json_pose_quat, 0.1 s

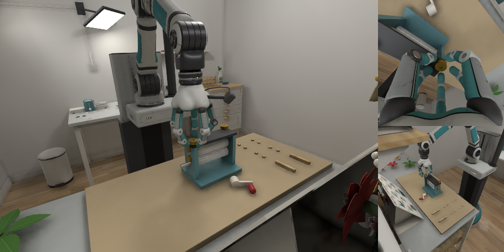R 588 -60 164, 0 0 -100, -32 -95 0, 40, tips 0 -28 146, 27 -8 146, 16 23 147, -16 23 147, -27 -9 147. Base. Camera 1000 -302 373, -82 46 -34, 50 86 -6
{"arm": {"position": [0.588, -0.060, 0.164], "rotation": [0.001, 0.987, -0.160, 0.000], "gripper": 0.040, "thumb": [0.000, -0.028, 0.146], "index": [0.027, -0.008, 0.146], "middle": [0.016, 0.023, 0.147], "ring": [-0.016, 0.023, 0.147], "little": [-0.027, -0.009, 0.147]}, "base": [0.000, 0.000, 0.000]}

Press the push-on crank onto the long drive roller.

{"arm": {"position": [0.588, -0.060, 0.182], "little": [-0.026, -0.009, 0.146]}}
